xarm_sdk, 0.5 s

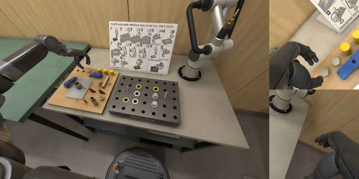R 348 -421 242, 0 0 -100, 99 -17 0, 96, tips 15 -12 123, 21 106 124, 4 106 125, -13 107 122, -28 104 102. L 589 461 84, -1 0 -100, -97 22 1, 34, tips 15 -22 125, 23 -72 125, 6 -72 125, -10 -40 66, -21 -39 59. Base. Head 12 44. Camera 154 18 493, 58 15 -80, 20 -98 -3
right.set_servo_cartesian([348.4, -420.8, 241.7, 179.9, 0.0, 80.1])
right.set_gripper_position(850)
right.move_thumb(15.0, -12.0, 123.1)
right.move_index(21.1, 105.6, 124.2)
right.move_middle(4.0, 106.3, 125.3)
right.move_ring(-12.5, 106.7, 121.6)
right.move_little(-28.1, 104.4, 102.2)
left.set_servo_cartesian([588.8, 461.0, 84.1, 179.5, 0.0, -102.9])
left.set_gripper_position(305)
left.move_thumb(15.0, -22.3, 124.5)
left.move_index(23.4, -71.6, 125.1)
left.move_middle(6.1, -71.8, 125.0)
left.move_ring(-9.9, -40.1, 65.8)
left.move_little(-21.0, -39.0, 59.5)
base.move(0.0, 0.0, 0.0)
head.move(12.0, 44.0)

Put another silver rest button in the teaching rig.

right.set_servo_cartesian([348.3, -420.9, 241.6, 179.9, 0.0, 80.1])
right.move_thumb(14.9, -12.0, 123.1)
left.set_servo_cartesian([589.2, 461.0, 66.7, 179.5, 0.3, -102.5])
left.set_gripper_position(303)
left.move_thumb(15.1, -22.0, 124.5)
left.move_index(23.9, -71.1, 125.1)
left.move_middle(6.1, -71.1, 125.5)
left.move_ring(-10.0, -40.2, 64.9)
left.move_little(-20.7, -38.8, 59.5)
